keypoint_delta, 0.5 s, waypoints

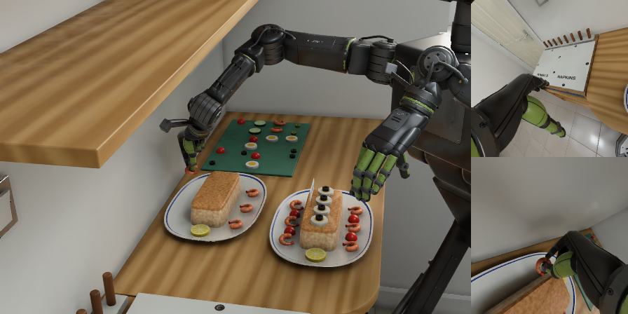R -153 758 1557, 1 100 2, -44 -1 90, 2, tips 15 34 125, 16 58 126, 7 44 69, -10 41 61, -22 39 56. L 242 541 1016, 0 100 0, 85 0 53, 96, tips 15 12 123, 21 -106 124, 4 -106 125, -13 -107 122, -28 -104 102. Base. Camera 858, -2 43 90, 100 4 0

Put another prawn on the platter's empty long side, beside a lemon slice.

R470512378498501504500501495t500507498i501493498m500500500r500499500l500500500 L500500499501501500501501500 B500500500
